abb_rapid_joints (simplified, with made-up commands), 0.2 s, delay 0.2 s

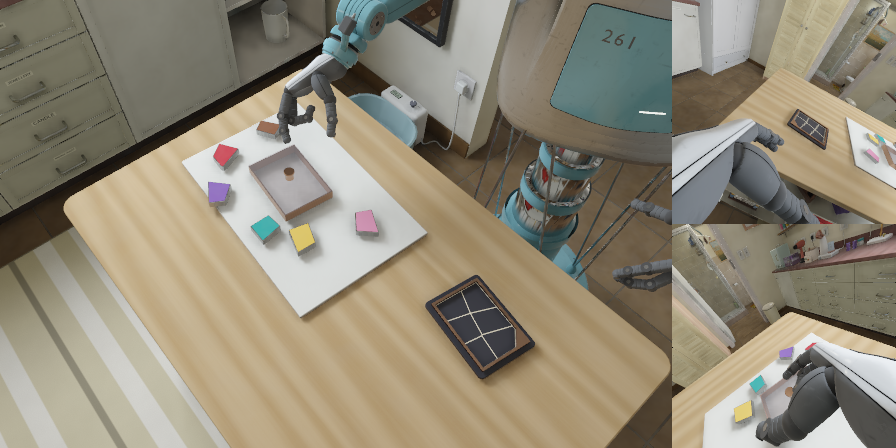R joints -45 11 45 133 39 -43 87, 275 -476 958, 80 33 -51, 18 -93 -32, 46, tips 15 5 124, 15 87 125, 6 44 74. L joints -1 45 -31 131 47 -46 73, 308 70 939, -21 -85 -49, -93 2 36, 96, tips 15 12 123, 21 -106 124, 4 -106 125. Torso joints 375. Base. Camera 900 -203 1667, -53 -19 -82, -33 94 0
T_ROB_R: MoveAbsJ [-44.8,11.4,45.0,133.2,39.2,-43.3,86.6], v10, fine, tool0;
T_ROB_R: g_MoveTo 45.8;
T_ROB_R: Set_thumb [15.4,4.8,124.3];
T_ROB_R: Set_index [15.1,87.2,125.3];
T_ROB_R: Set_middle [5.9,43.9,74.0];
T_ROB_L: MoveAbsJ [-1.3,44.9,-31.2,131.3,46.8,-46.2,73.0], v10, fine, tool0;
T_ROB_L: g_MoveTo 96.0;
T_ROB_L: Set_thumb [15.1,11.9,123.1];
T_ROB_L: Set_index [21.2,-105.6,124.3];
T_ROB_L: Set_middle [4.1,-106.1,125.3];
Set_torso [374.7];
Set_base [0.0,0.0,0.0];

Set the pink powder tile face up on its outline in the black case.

T_ROB_R: MoveAbsJ [-35.9,17.7,36.7,130.3,27.7,-49.7,84.1], v200, fine, tool0;
T_ROB_R: g_MoveTo 33.1;
T_ROB_R: Set_thumb [15.4,13.7,124.4];
T_ROB_R: Set_index [15.1,78.5,125.3];
T_ROB_R: Set_middle [5.9,42.9,74.0];
T_ROB_L: MoveAbsJ [-1.2,44.9,-31.2,131.5,46.8,-46.4,73.1], v10, fine, tool0;
Set_torso [373.9];
